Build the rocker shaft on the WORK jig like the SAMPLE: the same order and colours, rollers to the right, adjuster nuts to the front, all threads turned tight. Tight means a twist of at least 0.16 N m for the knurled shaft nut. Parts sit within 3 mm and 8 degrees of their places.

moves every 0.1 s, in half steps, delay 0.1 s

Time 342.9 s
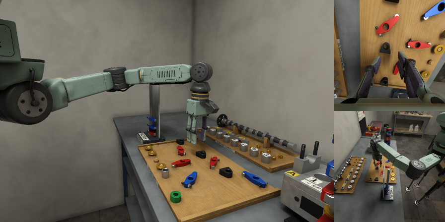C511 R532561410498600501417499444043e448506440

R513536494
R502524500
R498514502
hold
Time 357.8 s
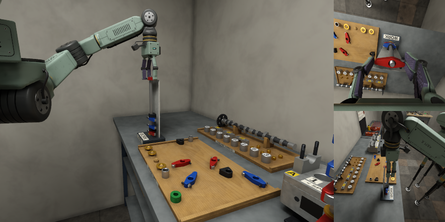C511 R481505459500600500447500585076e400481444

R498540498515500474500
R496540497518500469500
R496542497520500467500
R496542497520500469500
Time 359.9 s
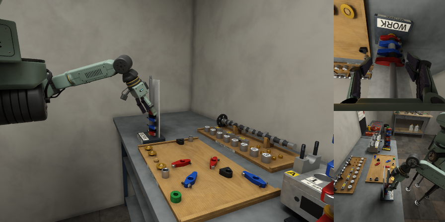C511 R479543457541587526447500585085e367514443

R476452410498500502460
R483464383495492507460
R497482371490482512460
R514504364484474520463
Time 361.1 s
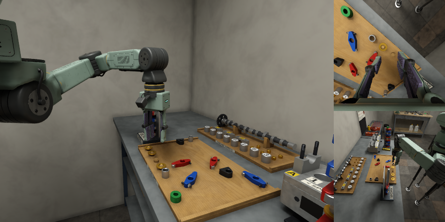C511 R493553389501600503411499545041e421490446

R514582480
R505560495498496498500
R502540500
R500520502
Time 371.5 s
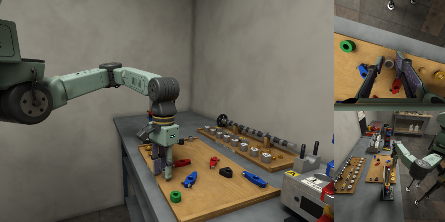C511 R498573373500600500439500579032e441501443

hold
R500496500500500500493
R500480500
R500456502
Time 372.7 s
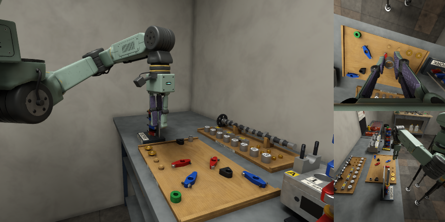C511 R495535388501600500439501579022e425487444

R481396584
R482402590
R480410600
R476416609e463478493
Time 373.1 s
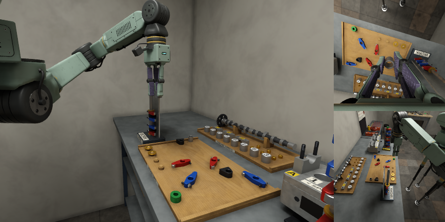C511 R491512406500600499439501579022e415483444

R473436613e454466486
R474450623e457472488
R473466627e465482492
R472478631e471482491
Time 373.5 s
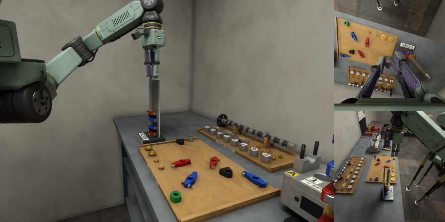C511 R486498429500600499439501579022e407478442

R473488615e477484490
R477494593e487490494
R484500566e492494497
R490504545
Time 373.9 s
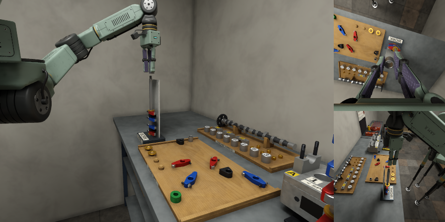C511 R481494453500600499439501579022e402475441

R493506525
R496504513
hold
hold
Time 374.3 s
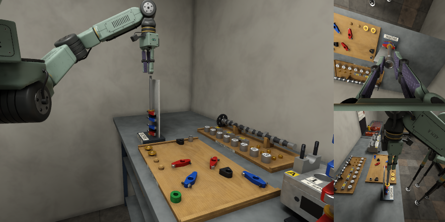C511 R479495460500600500439500579022e402475441

hold
R500508498
R500516498
R500522500
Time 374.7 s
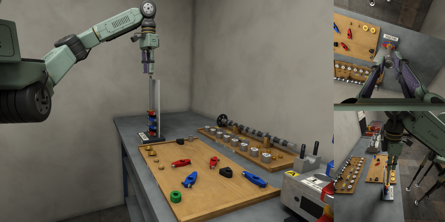C511 R479496460500600500439500579022e401475441

R500526500
R500530500
R502528500
R500530500500500498500
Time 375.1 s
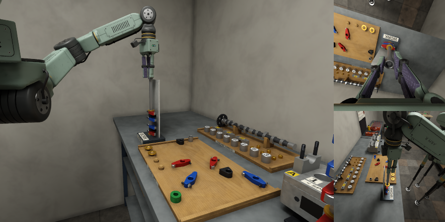C511 R479502460500600500439500579022e400478442

R500530500503500496500
R498538500510500488500
R498542500518500479500
R498544500521500471500
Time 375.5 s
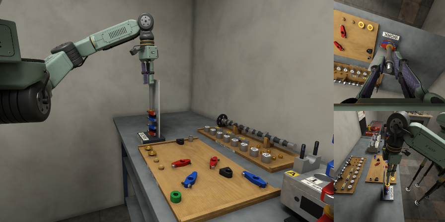C511 R479509460506600505439500579022e395482444

R498544500522500469500
R498542500521500471500
R498542500521500473500
R500550500519500475500
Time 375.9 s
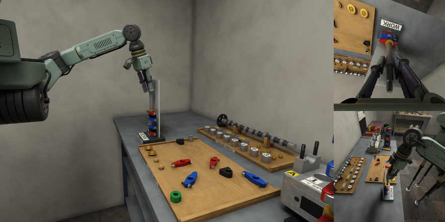C511 R479518459527594521439499579022e380491444

R500556500514500478500
R502564500
R502568502503502496500
R502560502
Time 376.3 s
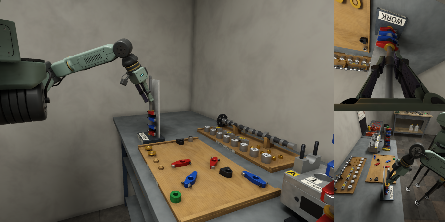C511 R478530459538587530439500579022e369502442

R502544502500500500510
R502522502498500502509
R502508502
R500502500500500500500
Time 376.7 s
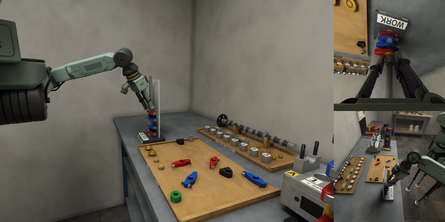C511 R479538459539587529440500580029e367507443

R500500500
hold
hold
R491484494
R478470486
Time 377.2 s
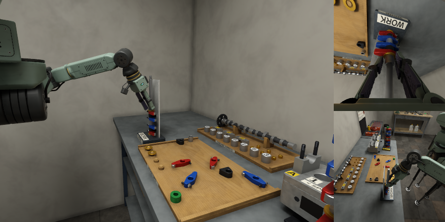C511 R479538459539587530439500580031e367507443

R452470473
R435476458500496502510
R455474433495482505500
R494474411490466510500
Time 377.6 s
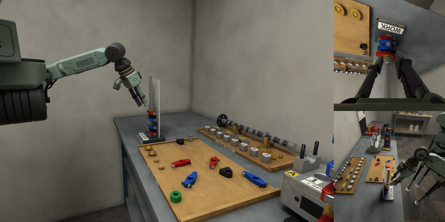C511 R470532454538587530438500579032e360505438

R527496405481456517500
R544524413474450520500
R545550431470450521500
R537566442466452518500
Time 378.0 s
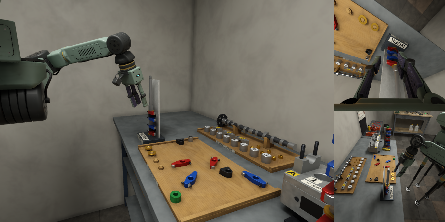C511 R473531436521594528418501558041e374489441

R529582452465450514500
R524592460468450510500
R519600471473454505500
R514600478481462503500
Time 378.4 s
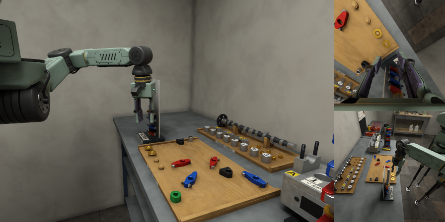C511 R479548425502600509403500524041e391488446

R506586489490476500500
R503566494496488499500
R500546498
R500530500
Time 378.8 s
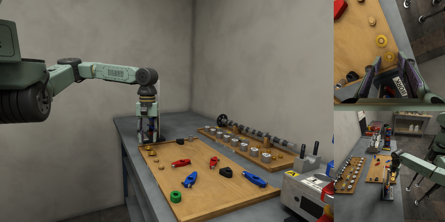C511 R481566422500600500400500505041e395497449

R500516500
R500508500
hold
hold
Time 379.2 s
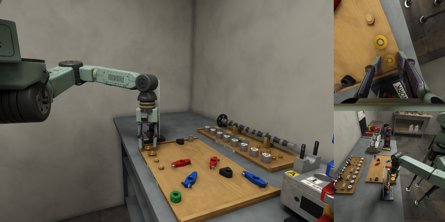C511 R481571422500600500400500504041e395499449

hold
R500508500
R500514500
R500514498
R500510500500500500489
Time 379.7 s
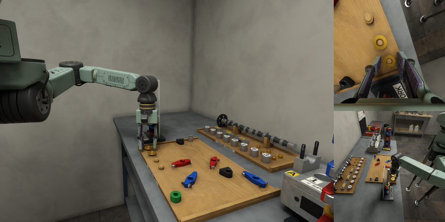C511 R481572422500600500400500504041e396500449

R500506500
hold
hold
hold
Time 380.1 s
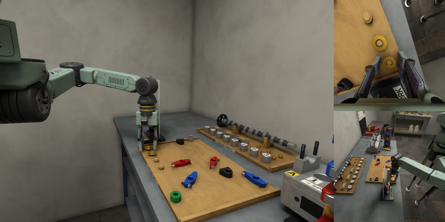C511 R481574422500600500400500504041e396500450

hold
R500496500500500500496
R500480500
R500460500500500500495
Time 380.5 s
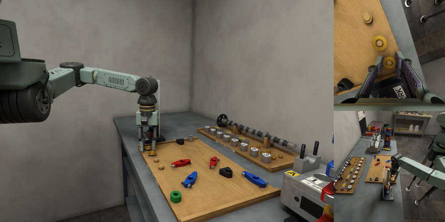C511 R481574422500600500400500504031e396500450

R498434502
R497410504500502500500
R493388507500512500500
R490378508500522500500
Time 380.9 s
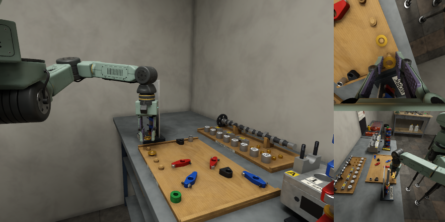C511 R481560422500600500400500505030e394494448

R485372514500532500500
R481374517500536502500
R476374520500542502500
R474374522500544502500e491468484
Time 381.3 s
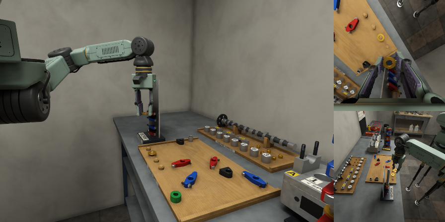C511 R478534425501600500403501525030e390486444

R469376527500546500500e490472486
R464382532500546500500e494478489
R453398548500546502500e482480487
R449416566502542502500e475474479
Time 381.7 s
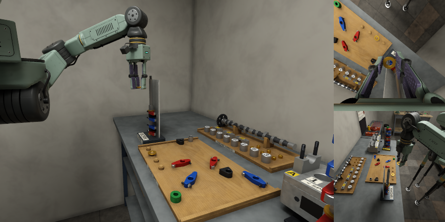C511 R471508430501600500416501555030e388481442

R485450585502536502500e504480491
R529478597502532500500e542490506
R554498593502524502500e561494511
R554504575502514500500e559496509
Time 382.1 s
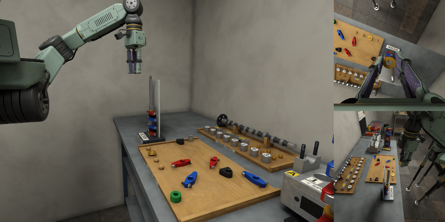C511 R468496446500600499434501576030e389477440

R542504550
R529504532
R517504519
R510502512
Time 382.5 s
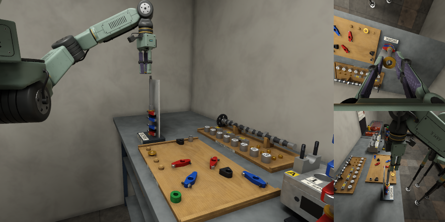C511 R477496458500600499439500579030e399477441

hold
hold
hold
hold
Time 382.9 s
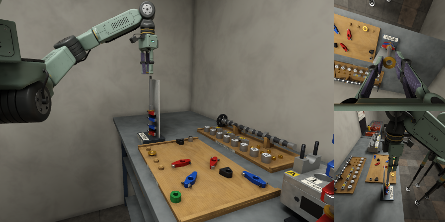C511 R478496459500600500439500579030e400477442

hold
R502502500
R506506503
R506510503
R504514503
R500520502
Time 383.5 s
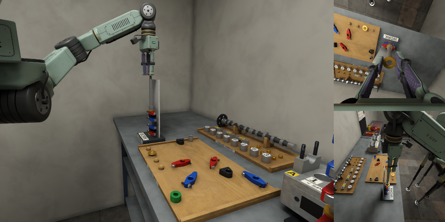C511 R479498460500600500439500579030e401477442

R500526502
R500530500
R500532500
R500534500505500493500
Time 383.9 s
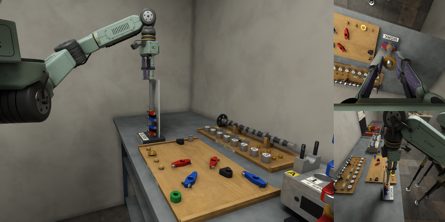C511 R479504460500600500439500579030e399480443

R498538498511500486500
R496540497516500479500
R496542497521500473500
R498542500522500469500
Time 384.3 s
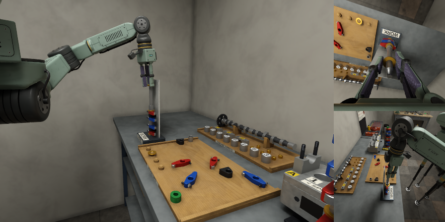C511 R479512460512599509439500579030e391485444

R498542500522500469500
R498544500522500469500
R498552498521500473500
R498560498513500484500
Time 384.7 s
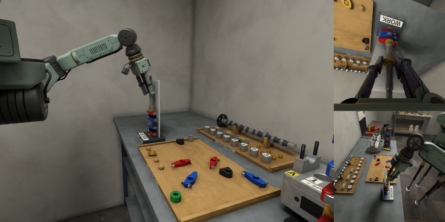C511 R479521459534590526439500579030e375496444

R498568498503500492500
R498562500
R500548500498500502511
R500526500
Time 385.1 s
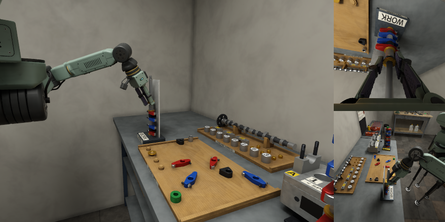C511 R479534459540587530439501579030e368506443

hold
hold
hold
R500500500
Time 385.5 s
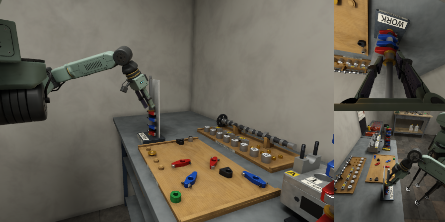C511 R479536459539587530439500579036e368507443

hold
hold
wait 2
R489484494
R476472486500498500500
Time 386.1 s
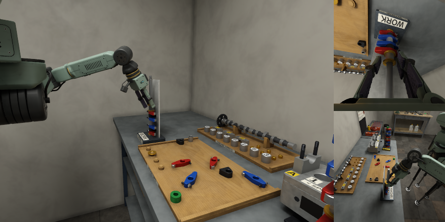C511 R479536459539587529439500579041e368507443

R450476473500486502500
R431488463500468502540
R447492446495442503540
R474490432493416505540
